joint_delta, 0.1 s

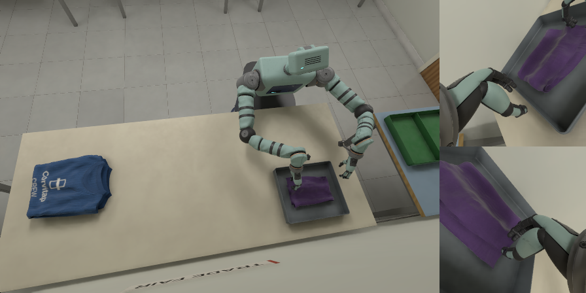R joints 87 30 -39 76 69 -107 82, 703 -66 50, 0 -1 -100, 100 0 0, 24, tips 13 22 104, 18 58 105, 4 59 105. L joints 89 56 -42 86 93 -95 59, 687 187 116, -1 0 -100, -97 24 1, 42, tips 12 -12 105, 18 -67 106, 4 -67 106. Torso joints 107. Base. Camera 923 -579 1202, -39 12 -92, 15 99 6

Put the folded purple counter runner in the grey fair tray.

R501501501498501501496494t500501500i500499500m500499500 L500500500500500500500499t500501500i500499500m500499500 B500500500
